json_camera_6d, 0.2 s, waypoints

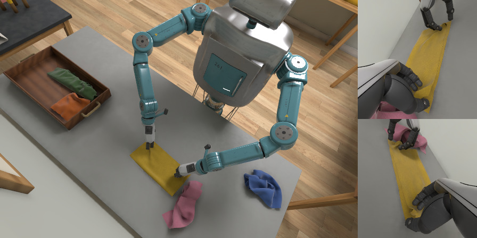R -149 117 1028, -12 44 89, 0 90 -44, 30, tips 15 24 124, 21 69 125, 4 69 125. L 29 269 967, -9 47 88, 98 -11 16, 30, tips 15 -24 125, 21 -70 126, 4 -69 125. Base. Camera 1792, 12 -47 -87
{"right": {"position": [-0.149, 0.117, 1.028], "rotation": [0.993, 0.056, 0.108, -0.002, 0.898, -0.441], "gripper": 0.030, "thumb": [0.015, 0.024, 0.124], "index": [0.021, 0.069, 0.125], "middle": [0.004, 0.069, 0.125]}, "left": {"position": [0.029, 0.269, 0.967], "rotation": [-0.177, -0.875, 0.451, 0.980, -0.115, 0.161], "gripper": 0.030, "thumb": [0.015, -0.024, 0.125], "index": [0.021, -0.070, 0.126], "middle": [0.004, -0.069, 0.125]}, "base": [0.000, 0.000, 0.000]}

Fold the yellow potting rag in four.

{"right": {"position": [-0.146, 0.103, 1.005], "rotation": [0.993, 0.056, 0.108, -0.003, 0.898, -0.441], "gripper": 0.034, "thumb": [0.015, 0.022, 0.124], "index": [0.021, 0.072, 0.125], "middle": [0.004, 0.071, 0.125]}, "left": {"position": [0.034, 0.255, 0.945], "rotation": [-0.176, -0.875, 0.451, 0.980, -0.115, 0.161], "gripper": 0.034, "thumb": [0.015, -0.022, 0.125], "index": [0.021, -0.072, 0.126], "middle": [0.004, -0.071, 0.125]}, "base": [0.000, 0.000, 0.000]}
